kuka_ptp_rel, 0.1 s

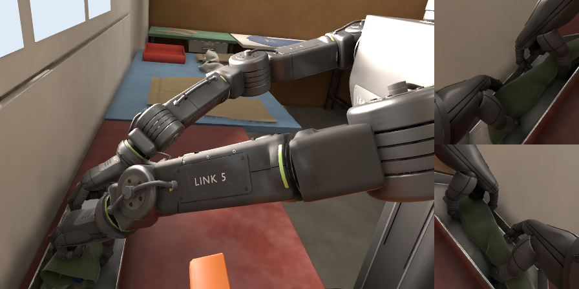R joints 75 -3 -94 45 49 -42 55, 680 90 22, 10 11 -99, 96 24 13, 55, tips 12 2 104, 20 70 105, 5 70 105, -8 33 55, -18 33 50. L joints 90 34 -121 70 76 -19 40, 680 190 23, 10 -12 -99, -96 26 -13, 48, tips 13 -9 105, 20 -70 106, 5 -70 105, -9 -34 55, -18 -32 50. Torso joints 676. Base. Camera 560 612 425, -15 -89 -42, -99 12 10

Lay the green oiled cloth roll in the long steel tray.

R: PTP_REL {A1 0.55, A2 0.50, A3 0.25, A4 1.23, A5 0.04, A6 -0.85, A7 0.27}
R: GRIP(49.4)
R: SET_thumb({thumb_x 0.7, thumb_y 2.0, thumb_z 0.5})
L: PTP_REL {A1 0.70, A2 0.43, A3 0.18, A4 0.88, A5 -0.07, A6 -0.68, A7 0.15}
L: GRIP(36.3)
L: SET_thumb({thumb_x 0.0, thumb_y -3.4, thumb_z -0.4})
L: SET_index({index_x -0.5, index_y 2.1, index_z -0.5})
L: SET_middle({middle_x 0.0, middle_y 2.1, middle_z -0.5})
L: SET_ring({ring_x 0.0, ring_y -0.1, ring_z -2.1})
L: SET_little({little_x -0.2, little_y 0.0, little_z -1.0})
